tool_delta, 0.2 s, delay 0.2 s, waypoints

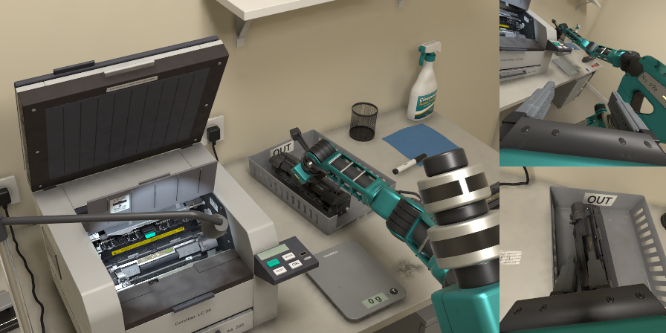R 140 1061 1435, -17 76 63, 74 -33 59, 22. L -13 848 567, 52 21 83, 84 -31 -45, 94. Camera 1146, 0 58 81, 100 0 0

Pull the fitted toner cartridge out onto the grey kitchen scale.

R515485422501500501500 L500501500
